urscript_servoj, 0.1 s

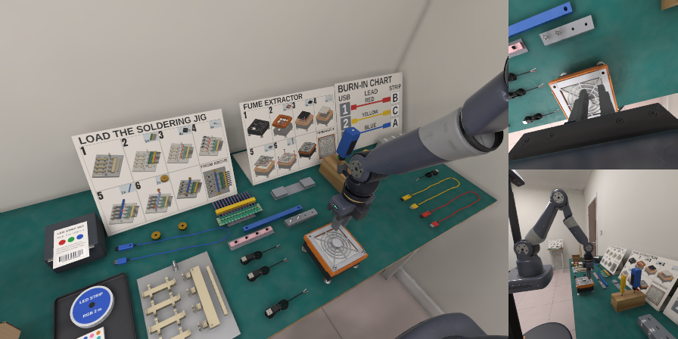R joints 6 43 102 0 34 -7, 449 -40 112, -1 0 -100, 3 -100 0, 20. Torso joints 590. Base. Camera 196 405 701, 63 -37 -69, -43 -90 8
servoj([0.1018, 0.7576, 1.7886, -0.0072, 0.6001, -0.1285])
rq_move(208)
set_torso([0.590])
set_base([0.000, 0.000, 0.0000])

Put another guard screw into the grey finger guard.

servoj([0.0414, 0.8645, 1.5831, -0.0020, 0.6968, -0.0720])
